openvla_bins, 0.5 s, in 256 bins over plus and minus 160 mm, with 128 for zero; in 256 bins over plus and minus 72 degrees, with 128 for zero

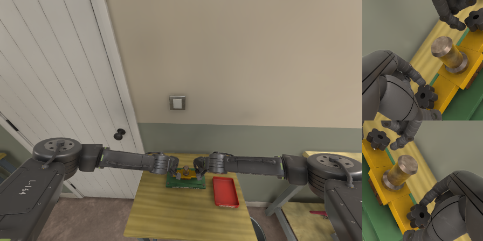R 88 262 652, 1 82 57, -43 -51 74, 24, tips 13 14 105, 13 65 105, 6 36 59, -8 34 52, -18 33 47. L -36 259 657, -1 81 59, -38 54 -75, 24, tips 13 -14 105, 13 -66 106, 5 -37 59, -8 -33 52, -18 -33 47. Base. Camera 672, 0 -81 -59

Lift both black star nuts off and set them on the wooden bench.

128 127 129 128 156 149 29 127 137 128 128 120 128 128 128 130 129 127 130 127 129 131 127 127 128 128 156 147 31 128 119 128 128 137 128 128 128 130 128 128 129 127 129 130 128 128 128
